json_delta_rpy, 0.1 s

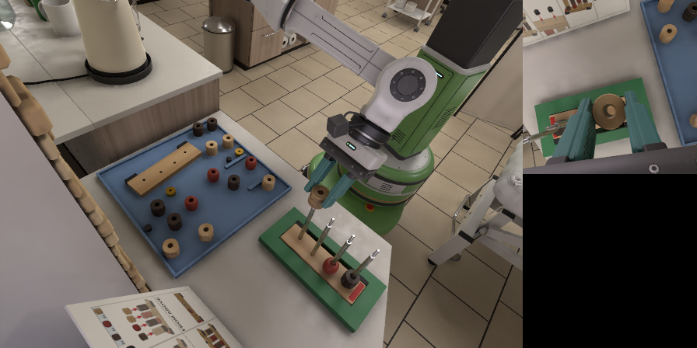R 721 299 949, 49 10 -87, 20 -98 0, 34. Base. Camera 1004 497 1366, -38 -52 -77, -88 47 11

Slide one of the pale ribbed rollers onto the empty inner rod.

{"arm": {"position": {"x": -4.3, "y": 10.7, "z": -0.4}, "rotation": {"roll": 0.0, "pitch": 0.0, "yaw": -0.1}, "grip": 0.25}}
